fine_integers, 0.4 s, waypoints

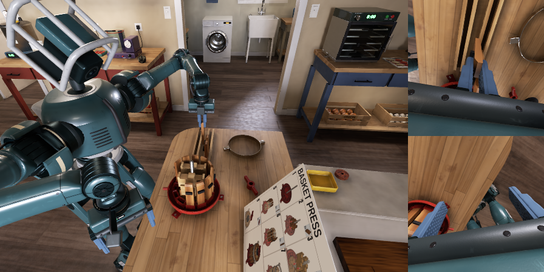R 385 -272 1004, 1 1 -100, -57 -82 -1, 106. L 348 291 967, 1 1 -100, 96 28 1, 11. Base. Camera 665 -440 1504, -31 73 -61, 93 38 -2
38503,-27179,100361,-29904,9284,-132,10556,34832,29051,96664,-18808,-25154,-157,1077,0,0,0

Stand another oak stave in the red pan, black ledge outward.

38494,-27203,100330,-29901,9284,-132,10556,30631,15912,104857,-13747,-28246,-152,0,-17,0,0
